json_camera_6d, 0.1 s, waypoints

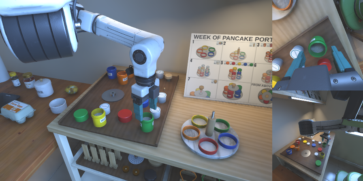R 37 75 693, 5 84 54, -66 43 -62, 71. Base. Camera 531, -5 -84 -54
{"arm": {"position": [0.037, 0.075, 0.693], "rotation": [0.752, 0.324, -0.574, -0.657, 0.432, -0.618], "gripper": 0.071}, "base": [0.000, 0.000, 0.000]}

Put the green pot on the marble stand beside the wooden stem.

{"arm": {"position": [0.037, 0.075, 0.692], "rotation": [0.743, 0.333, -0.581, -0.668, 0.425, -0.611], "gripper": 0.071}, "base": [0.000, 0.000, 0.000]}
